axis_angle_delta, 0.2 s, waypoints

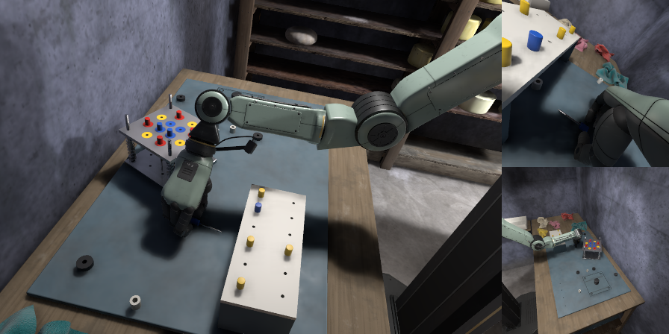R 690 202 891, -1 0 -100, 21 98 0, 11, tips 22 35 129, 24 78 131, 8 52 89, -13 48 79. Base. Camera 547 664 1493, 5 -75 -66, -98 -17 12

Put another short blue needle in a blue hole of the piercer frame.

position: 0.0 0.0 0.0; gripper: 0.4; thumb: 0.0 0.5 0.0; index: 0.0 -0.5 0.0; middle: 0.0 0.0 0.0; ring: 0.0 0.0 -0.1
base: 0.0 0.0 0.0
